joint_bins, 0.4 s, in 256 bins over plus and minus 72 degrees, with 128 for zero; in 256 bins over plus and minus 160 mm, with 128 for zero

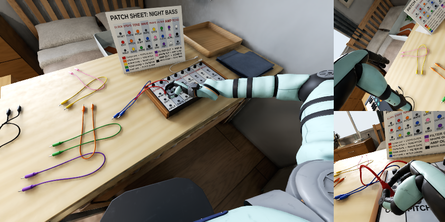R joints 73 71 -88 105 -128 -9 -77, 530 -120 883, -10 88 -47, 99 12 0, 2, tips 15 28 90, 15 47 91, 5 38 52. L joints 28 138 8 101 152 -82 46, 423 343 1250, 0 0 -100, -100 0 0, 81, tips 13 10 103, 18 -89 104, 3 -90 105. Torso joints 200. Base. Head -14 46. Camera 161 -20 1309, 54 -17 -83, -24 -97 4

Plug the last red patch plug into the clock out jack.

125 127 130 127 129 126 128 0 128 128 128 128 128 128 128 128 128 128 128 128 128 128 128 128 255 128 128 128 128 128 128 128 128 128 128 128 128 128 128 128
